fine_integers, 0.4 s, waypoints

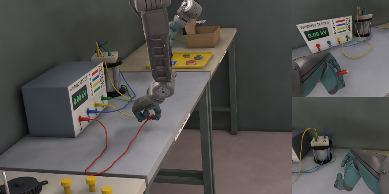R 131 -282 943, 14 46 -88, 95 -30 0, 12, tips 17 28 106, 17 67 108, 6 43 74, -10 40 66. L 50 235 808, -5 -41 -91, -99 14 0, 1, tips 18 -34 106, 19 -56 108, 6 -44 64, -10 -42 57. Base. Camera -438 1766 1422, 29 -90 -31, -96 -28 -9
13079,-28151,94280,-22490,-16494,-5698,1210,1733,2779,10648,1731,6656,10752,616,4323,7370,-982,4013,6640,4987,23516,80847,18309,-21150,3977,94,1781,-3424,10607,1885,-5614,10770,630,-4421,6382,-996,-4179,5686,0,0,0

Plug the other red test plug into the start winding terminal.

13085,-28161,94269,-22497,-16495,-5694,1167,1731,2817,10588,1703,6676,10739,610,4372,7317,-984,4012,6650,5008,23452,87737,18302,-21147,4004,0,1780,-3925,10408,1956,-5107,10571,631,-4496,6254,-995,-4226,5591,0,15,-1
